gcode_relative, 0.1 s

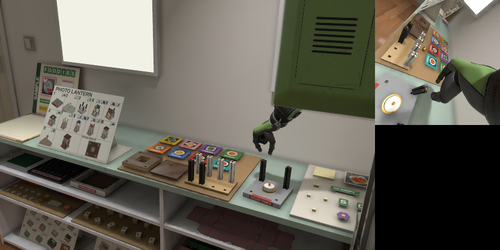R 242 -552 144, -13 -17 -98, 93 -37 -6, 15, tips 14 26 124, 16 68 125, 6 44 74, -10 40 66. Base. Camera 29 648 685, 38 -86 -35, -91 -41 1

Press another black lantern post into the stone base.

G91 G1 X-0.2 Y-1.6 Z2.2 A-0.3 B0.2 C-1.3 S15.6
